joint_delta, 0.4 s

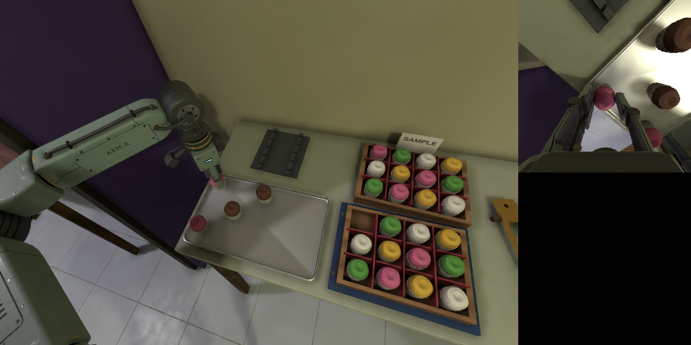R joints -72 97 86 112 -98 -91 5, 668 125 50, 0 0 -100, -71 -71 0, 37. Torso joints 616. Base. Camera 381 -157 584, 50 27 -82, 31 -94 -12

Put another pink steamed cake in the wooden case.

R516544445487440463485499 B500500500
